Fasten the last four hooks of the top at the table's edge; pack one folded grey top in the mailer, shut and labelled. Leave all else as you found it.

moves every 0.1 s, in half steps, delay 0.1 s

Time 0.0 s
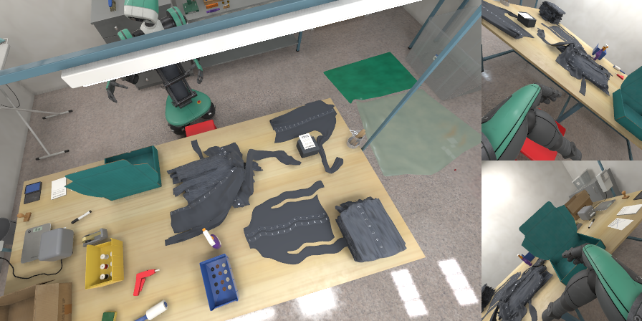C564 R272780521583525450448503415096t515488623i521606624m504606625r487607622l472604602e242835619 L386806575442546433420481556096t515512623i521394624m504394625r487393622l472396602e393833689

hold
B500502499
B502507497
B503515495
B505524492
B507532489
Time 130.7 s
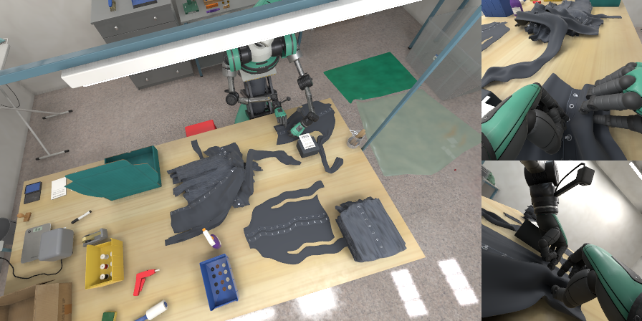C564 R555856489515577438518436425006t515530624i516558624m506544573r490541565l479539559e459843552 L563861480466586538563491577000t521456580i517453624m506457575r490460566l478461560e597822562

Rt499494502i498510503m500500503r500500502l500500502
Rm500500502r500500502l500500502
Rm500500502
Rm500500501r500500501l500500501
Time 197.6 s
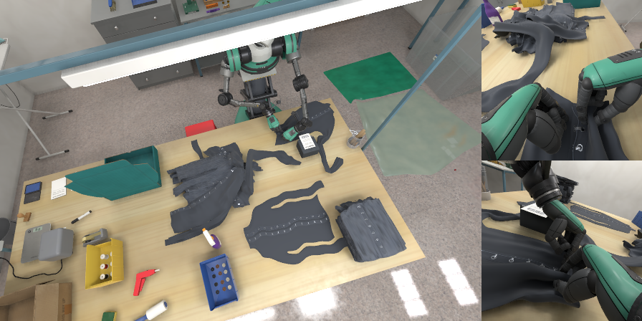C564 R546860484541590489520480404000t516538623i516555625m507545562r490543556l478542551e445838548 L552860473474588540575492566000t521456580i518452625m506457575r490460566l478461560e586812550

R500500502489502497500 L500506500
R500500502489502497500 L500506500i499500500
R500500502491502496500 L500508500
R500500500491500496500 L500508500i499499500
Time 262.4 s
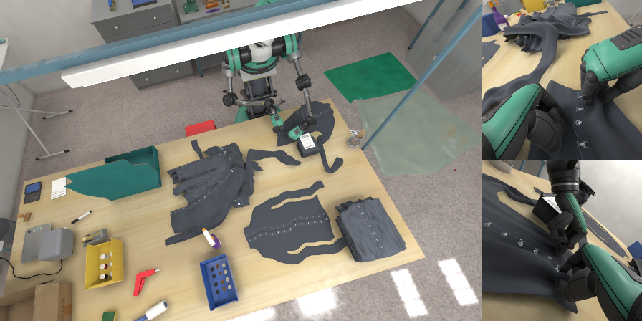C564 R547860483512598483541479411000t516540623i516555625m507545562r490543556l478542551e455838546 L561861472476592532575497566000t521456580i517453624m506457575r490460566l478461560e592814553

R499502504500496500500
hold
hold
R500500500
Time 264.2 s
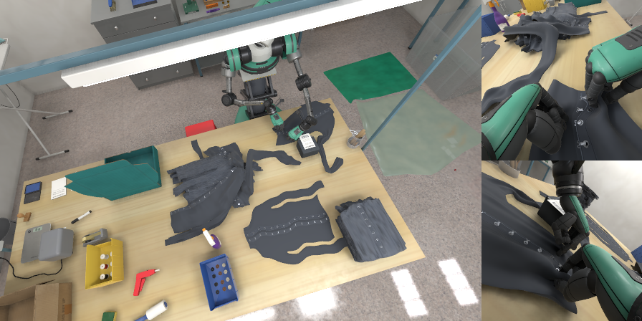C564 R547860485513598483546479414000t516540623i516555625m507545562r490543556l478542551e453838546 L561861472476592532575496566000t521456580i517452625m506457575r490460566l478461560e592814553

R499500506
hold
R501500504
hold
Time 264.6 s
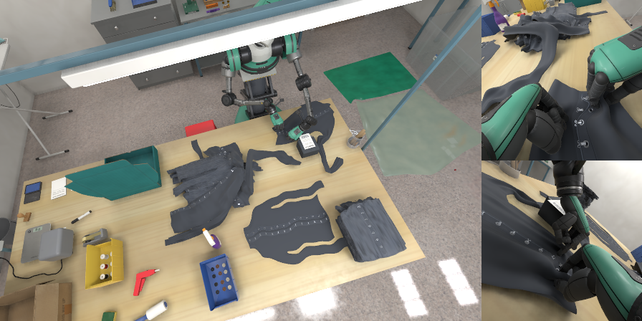C564 R547860486513598483546479414000t516540623i516555625m507545562r490543556l478542551e453839547 L561861472476592532575496566000t521456580i517452625m506457575r490460566l478461560e592814553

hold
R501500494500508500500
R499498486500516500500
R500498482500522500500
R500498482498524499500
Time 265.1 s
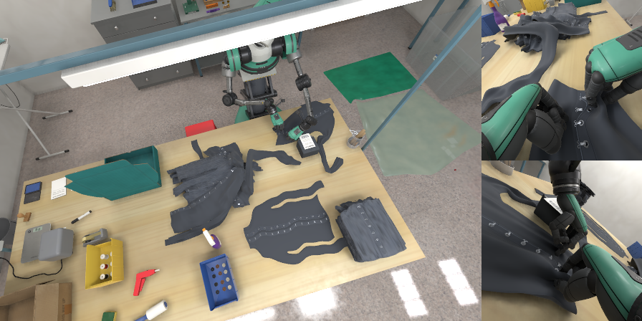C564 R547860485512598482541479411000t516540623i516555625m507545562r490543556l478542551e454839547 L561861472476592532575496566000t521456580i517452625m506457575r490460566l478461560e592814553

R501498485496524499500
R499498488496522499500 L500502500
R501498494498516499500 L496496501i499495501
R501500496 L493490504502500500500
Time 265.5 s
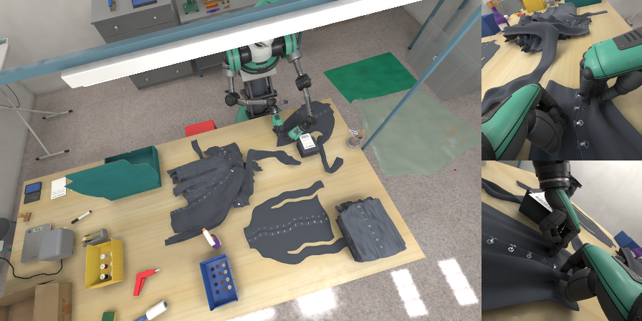C564 R547860482510597478525476406000t515540623i516555625m507545562r490543556l478542551e459840548 L561861472477592532575496566000t521456580i517451625m506457575r490460566l478461560e592814553

R502500500498502500500 L485488506504500501500
L480492509507500502500i500499500
L483496508
Li500499500
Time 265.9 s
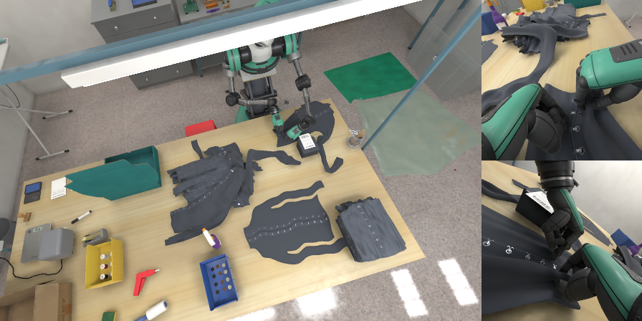C564 R547860481509597477523476406000t515540623i516555625m507545562r490543556l478542551e460840548 L558859473476591535575495566000t521456580i517452624m506457575r490460566l478461560e591814553

hold
Li500498501
L500500500i500498501
hold
hold
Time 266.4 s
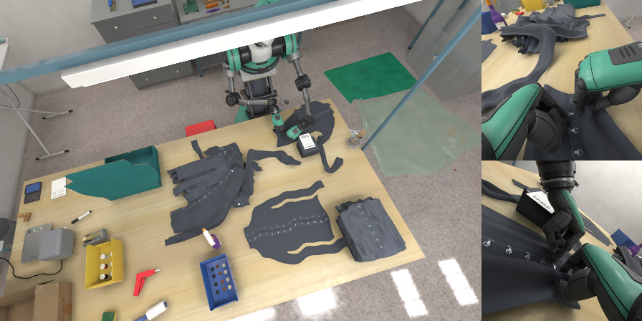C564 R547860481509597477524476406000t515540623i516555625m507545562r490543556l478542551e460840548 L558859473476591535575495566000t521456580i518452624m506457575r490460566l478461560e591814553

hold
R499498502e495496495
hold
hold
R500500500
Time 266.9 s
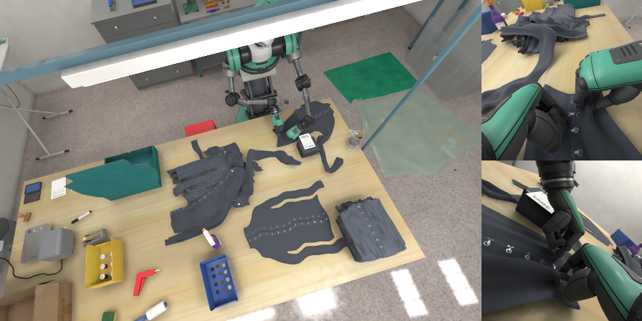C564 R547860481509597477524476406000t515540623i516555625m507545562r490543556l478542551e460840547 L558859473476591535575495566000t521456580i518452625m506457575r490460566l478461560e591814553

hold
L500502500
L500506500
L500510498
L500510498
R500500502497502497500 L500508500
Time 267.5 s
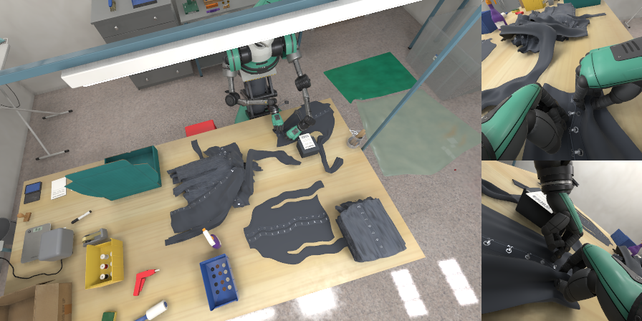C564 R547860481509597477524476406000t515540623i516555625m507545562r490543556l478542551e460840547 L558861473476591535575495566000t521456580i518452625m506457575r490460566l478461560e591814553

R502500501494508491500 Li499500500
R503500503489514488500 L500504502
R503500503486516487500
R503500503486516487500
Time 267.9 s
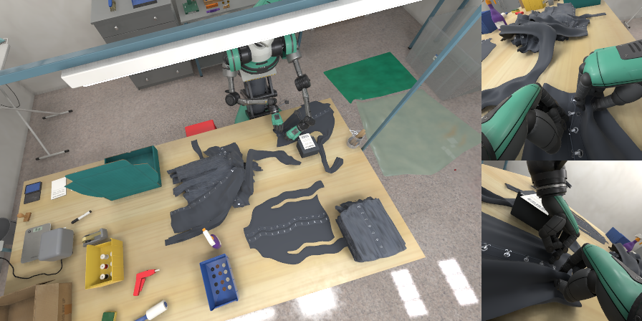C564 R547859482512595473518471406000t515540623i516555625m507545562r490543556l478542551e460841549 L558861473475591535575495566000t521456580i517453624m506457575r490460566l478461560e590814553

R502500501486516487500
R502500500489516488500
R503502497490518492500
R505502495491522496500 L501504504
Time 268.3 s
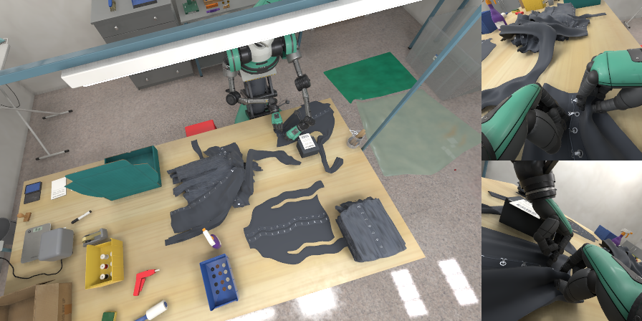C564 R548859481517591462503461408000t515540623i516555625m507545562r490543556l478542551e460843553 L557861473475591535575495566000t521456580i517453624m506457575r490460566l478461560e590814553

R507502494493524498500 Li499499500
R505502495496520499500
L500504502i499498501
hold
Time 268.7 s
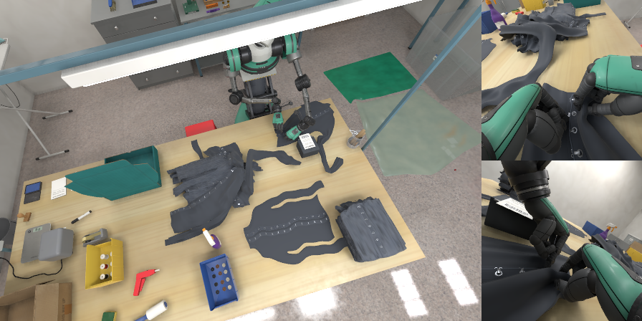C564 R549860480513589456490457410000t515540623i516555625m507545562r490543556l478542551e466844555 L558861473475591534575495566000t521456580i517454624m506457575r490460566l478461560e591815553

hold
R500500498
hold
R499500496
hold
Li499497501
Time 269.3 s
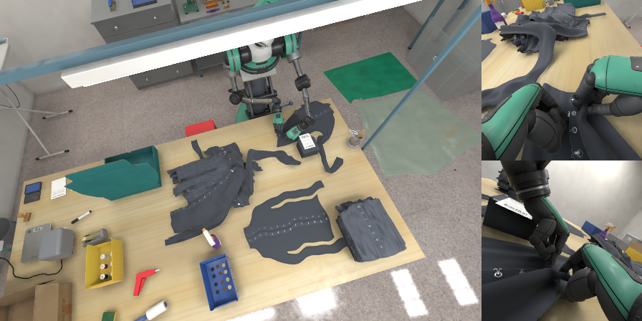C564 R549860480512589456490457410000t515540623i516555625m507545562r490543556l478542551e467844555 L558861473476591534575495566000t521456580i517453624m506457575r490460566l478461560e590814553

hold
hold
R499500502489500497500
R498500507478500493500
R497500511471498491500
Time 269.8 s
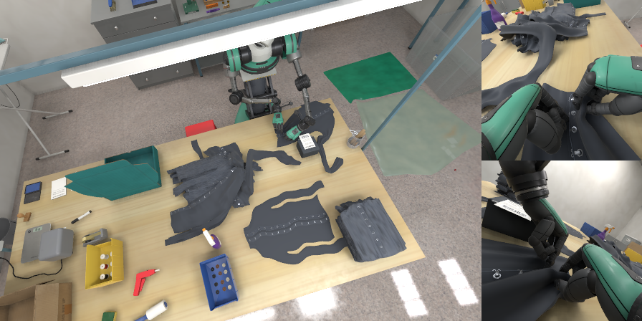C564 R548860480513588454489455411000t515540623i516555625m507545562r490543556l478542551e466844555 L558861473476591534575495566000t521456580i517452624m506457575r490460566l478461560e591814553

R499500513469498491500e471504509
R498500511469498491500
R498500511471498493500
R498502507482498494500 L498496500
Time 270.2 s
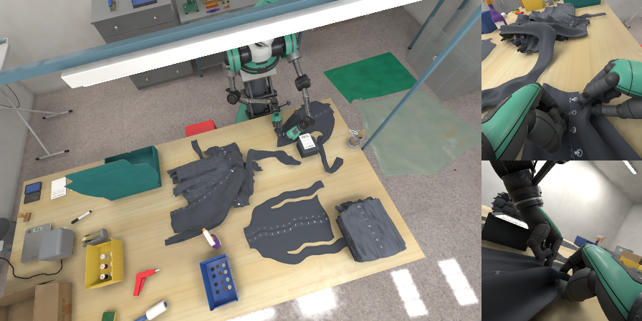C564 R548859481519574435487436424000t515540623i516555625m507545562r490543556l478542551e461845558 L558861473476591534575495566000t521456580i517452624m506457575r490460566l478461560e590814553

L497490497502500500500
L492490492506500501500i499497501
L485494489511500502500i500501500
L488498493
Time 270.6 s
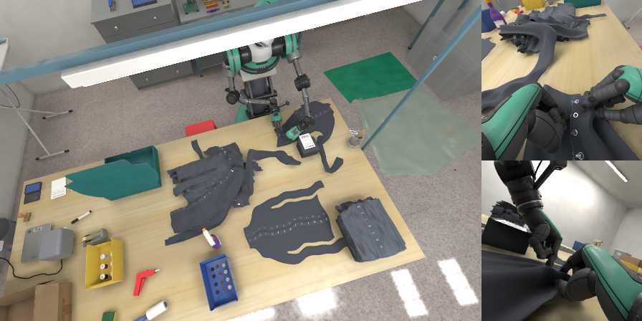C564 R548859482521570431487433427000t515540623i516555625m507545562r490543556l478542551e460845558 L557859472475590537575494566000t521456580i517450625m506457575r490460566l478461560e589813552

L495500497502500501500i500502499
L500500500
hold
hold
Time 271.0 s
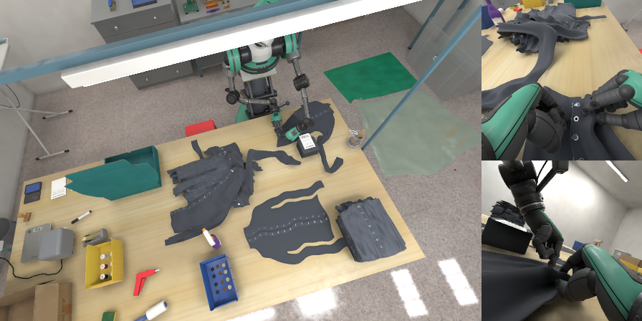C564 R548859482521570431487433427000t515540623i516555625m507545562r490543556l478542551e460845558 L556859472475588539575493566000t521456580i517452624m506457575r490460566l478461560e587809549

hold
hold
R500498502
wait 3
L500504502
L499506502
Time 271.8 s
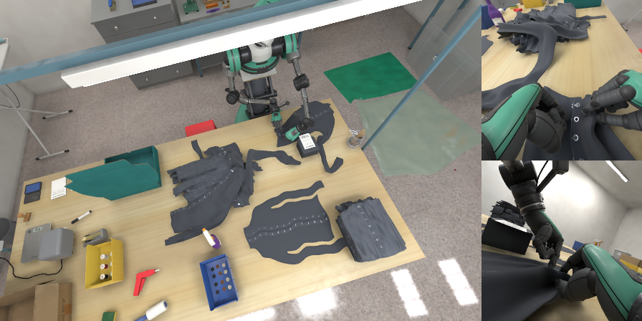C564 R548859482521570432486433427000t515540623i516555625m507545562r490543556l478542551e460845558 L555859472475588539575493566000t521456580i517452624m506457575r490460566l478461560e587809549

L497510503
L497508503
R501498498496502501500
R503498495494506499500
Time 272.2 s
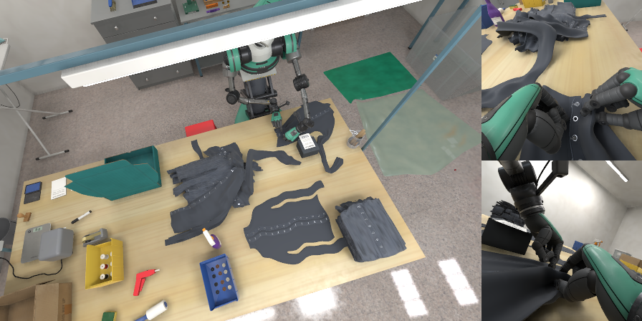C564 R548859482521570431486433427000t515540623i516555625m507545562r490543556l478542551e460845558 L555861472474589539575493566000t521456580i517453624m506457575r490460566l478461560e586810550

R504498493494508499500 L500504502
R504498493494506499500
R503498495
R501500498498502500500
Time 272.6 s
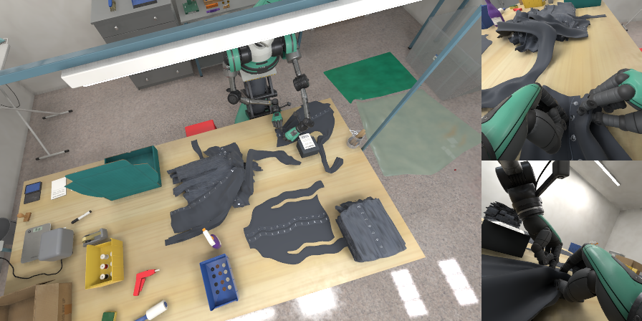C564 R549858481518567428484429431000t515540623i516555625m507545562r490543556l478542551e462845558 L555861472474589539575493566000t521456580i517453624m506457575r490460566l478461560e587810550

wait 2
Li500499500
Li500501500
Li500501499
R500500498507500502500 L500502502500498500500i500503499
